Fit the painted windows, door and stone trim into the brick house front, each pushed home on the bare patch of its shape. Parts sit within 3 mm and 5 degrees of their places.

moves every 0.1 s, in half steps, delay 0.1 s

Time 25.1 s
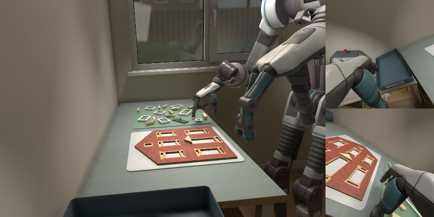C516 R553585533498600499400498503069t520498655i524622655m509552597e645552627 L549532347500600500596500529119t521513652i530370654m506370654e685507353

hold
hold
R498500502500494500500
R499500504500488500500t500506502i500492502
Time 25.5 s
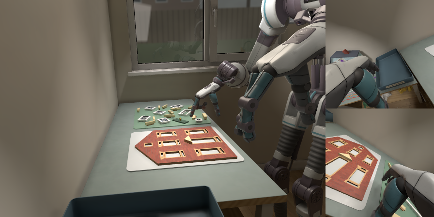C516 R553585533498600499400498503085t522487652i521629653m508554593e645552627 L549532347500600500596500529119t521513652i530370654m506370654e685507353

R498500509500480500500t500510502i500489502
R496502511500474500500t500513501i500487501
R495504513500466500500t500512500i500489500
R495504515500462500500t500509500i500490500
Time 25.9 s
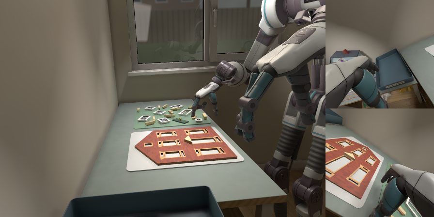C516 R553585534498600499400498491070t522496654i521618655m508554593e643547634 L549532347500600500596500529119t521513652i530370654m506370654e685507353

R495504515498460500500t500509500i500490500
R497504515498460498500t500509500i500489494
R497506515500460498500t500509496i501489488
R495506515500460498500t501510490i503490483
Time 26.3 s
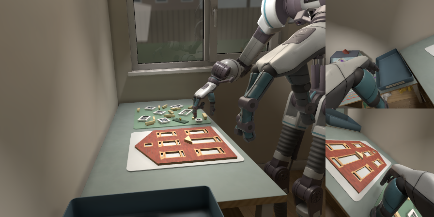C516 R552586537498600499407498464051t522508654i522604654m508554593e638534646 L549532347500600500596500529119t521513652i530370654m506370654e685507353

R495506515498460498500t502510485i503491486
R496504517498462500500t502508485i502491492
R496504517500462500500t501507489i501491498
R497504515500460498500t500508494i500495500
